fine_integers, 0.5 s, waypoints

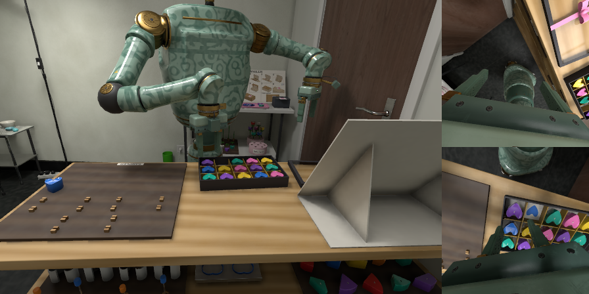R 367 -155 82, 1 1 -100, -5 100 1, 51. L 353 286 149, 0 -1 -100, 35 -94 1, 110. Base. Camera 985 -451 366, -82 45 -37, 47 88 2
36677,-15542,8158,-845,31317,219,5082,35308,28566,14852,30843,5597,-80,11000,0,0,0

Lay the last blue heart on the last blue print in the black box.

32916,-34242,8096,4730,31057,114,5082,35321,28590,14851,30852,5600,-75,11000,-4,1,-2
